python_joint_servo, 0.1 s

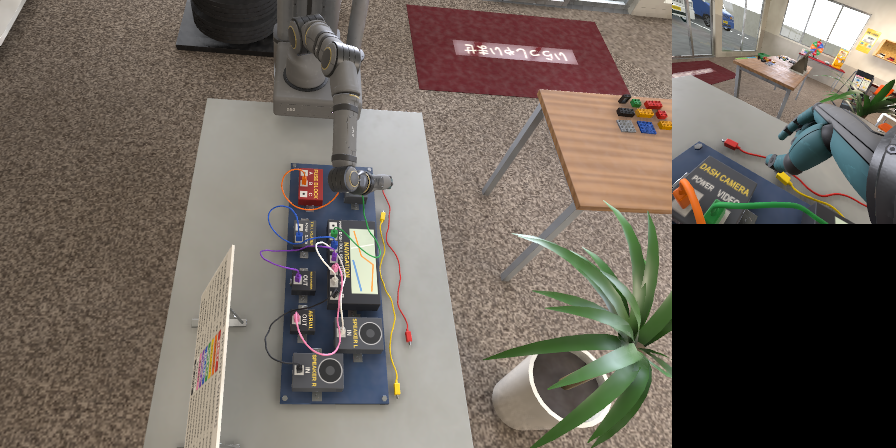R joints -23 62 -22 61 -114 -91 86, 479 224 126, -46 11 -88, -1 99 13, 15, tips 12 20 104, 13 59 105, 5 36 62. Torso joints 580. Base. Camera 1259 -26 1184, -51 10 -85, 1 99 11
arm.servo_j([-0.400, 1.078, -0.389, 1.068, -1.993, -1.583, 1.499])
arm.gripper.move(0.015)
arm.move_thumb(0.012, 0.020, 0.104)
arm.move_index(0.013, 0.059, 0.105)
arm.move_middle(0.005, 0.036, 0.062)
torso.move(0.580)
base.move(0.000, 0.000, 0.000)

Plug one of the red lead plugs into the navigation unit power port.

arm.servo_j([-0.488, 1.216, -0.365, 0.990, -2.014, -1.608, 1.695])
arm.move_thumb(0.012, 0.021, 0.104)
arm.move_index(0.013, 0.058, 0.106)
